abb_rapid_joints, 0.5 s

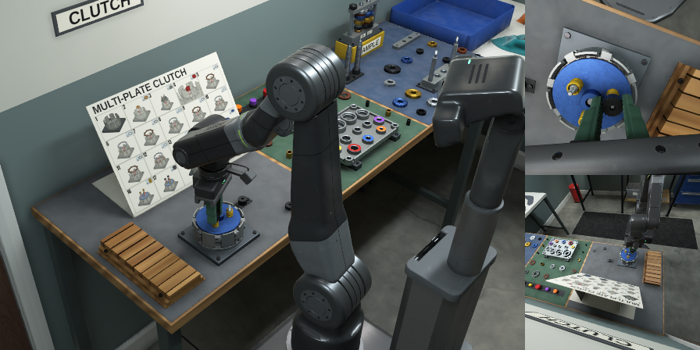R joints -7 19 107 0 54 162, 423 -23 960, 0 0 -100, -42 91 0, 23. Torso joints 434. Base. Camera -395 713 1945, 53 -58 -62, -73 -69 2
MoveAbsJ [-6.7,19.4,106.8,-0.2,53.8,162.3], vmax, fine, tool0;
g_MoveTo 22.7;
Set_torso [434.2];
Set_base [0.0,0.0,0.0];

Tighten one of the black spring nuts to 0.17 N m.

MoveAbsJ [-6.7,19.4,106.8,-0.2,53.9,155.9], vmax, fine, tool0;
g_MoveTo 37.7;
